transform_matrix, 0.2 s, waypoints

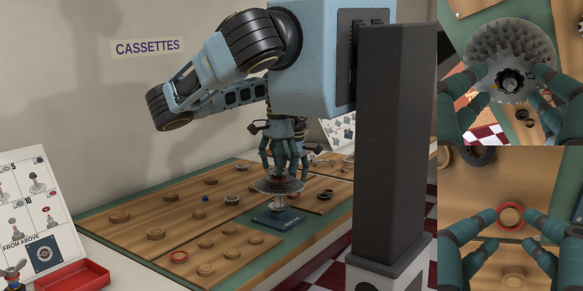R 283 -209 53, 0 0 -100, -11 99 0, 26, tips 19 -21 131, 19 21 131, -19 21 131, -19 -21 131. L 234 -58 153, 0 0 -100, 94 -34 0, 45, tips 19 30 131, 19 -31 131, -19 -31 131, -19 29 131. Base. Camera -427 887 530, 66 -71 -27, -74 -67 -4
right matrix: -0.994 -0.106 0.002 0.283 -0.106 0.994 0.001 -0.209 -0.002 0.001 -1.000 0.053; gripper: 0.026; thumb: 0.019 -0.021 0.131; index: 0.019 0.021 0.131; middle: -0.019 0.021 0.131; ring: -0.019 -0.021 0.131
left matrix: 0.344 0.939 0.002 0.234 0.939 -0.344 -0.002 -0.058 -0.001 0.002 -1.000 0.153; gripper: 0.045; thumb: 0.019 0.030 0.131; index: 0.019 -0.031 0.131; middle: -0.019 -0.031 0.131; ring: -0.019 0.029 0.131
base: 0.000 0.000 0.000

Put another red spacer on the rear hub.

right matrix: -0.995 -0.099 0.004 0.283 -0.099 0.995 -0.003 -0.209 -0.003 -0.004 -1.000 0.043; thumb: 0.019 -0.021 0.132; middle: -0.019 0.022 0.131; ring: -0.019 -0.021 0.132
left matrix: 0.344 0.939 0.002 0.234 0.939 -0.344 -0.002 -0.059 -0.001 0.002 -1.000 0.151; gripper: 0.030; thumb: 0.019 0.022 0.129; index: 0.019 -0.018 0.128; middle: -0.019 -0.017 0.128; ring: -0.019 0.017 0.128
base: 0.000 0.000 0.001
